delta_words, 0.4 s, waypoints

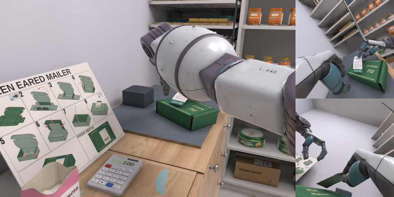R 199 285 1001, -95 28 12, -25 -94 22, 0, tips 21 50 153, 25 65 155, 8 55 79. L 70 233 858, 3 94 35, -9 35 -93, 38, tips 21 -28 154, 30 -87 155, 6 -88 155. Base. Camera 422, 0 31 95, 100 -1 0

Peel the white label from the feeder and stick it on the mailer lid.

R left 14 down 2 near 12 cw 5 open 1t501507498i502492497m500500500 L down 1 tipaway 0 close 1t500500500i500500501m500500500 B501500500
